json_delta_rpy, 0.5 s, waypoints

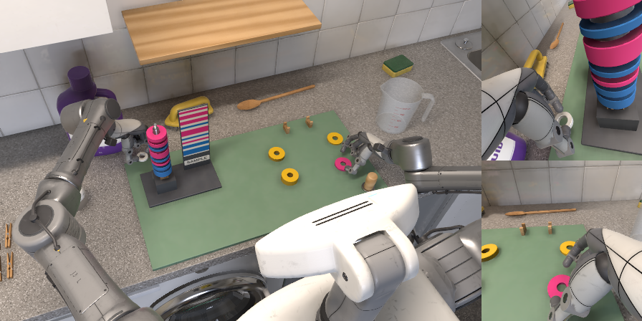R 563 -429 39, 23 53 -82, 92 -40 0, 34, tips 14 16 125, 16 85 126, 7 47 80, -11 44 71. L 775 117 74, -18 -10 -98, -47 88 0, 13, tips 16 -29 122, 18 -70 124, 7 -47 73, -10 -45 65. Camera -78 221 1054, 57 -28 -77, -41 -91 3

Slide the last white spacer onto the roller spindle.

{"right": {"position": {"x": -0.4, "y": 0.1, "z": 0.3}, "grip": 0.32, "thumb": {"thumb_x": 0.2, "thumb_y": 0.5, "thumb_z": 0.3}, "index": {"index_x": 0.5, "index_y": -0.1, "index_z": 0.3}, "middle": {"middle_x": 0.0, "middle_y": 0.0, "middle_z": 0.1}, "ring": {"ring_x": 0.1, "ring_y": -0.1, "ring_z": 0.4}}, "left": {"position": {"x": -34.4, "y": 15.0, "z": 122.9}, "rotation": {"roll": -0.2, "pitch": 0.2, "yaw": 5.4}, "grip": 0.00, "thumb": {"thumb_x": 0.0, "thumb_y": -7.6, "thumb_z": -1.8}, "index": {"index_x": 1.0, "index_y": 7.6, "index_z": -3.0}, "middle": {"middle_x": 0.0, "middle_y": -0.6, "middle_z": -3.9}, "ring": {"ring_x": -0.5, "ring_y": -1.5, "ring_z": -2.6}}}
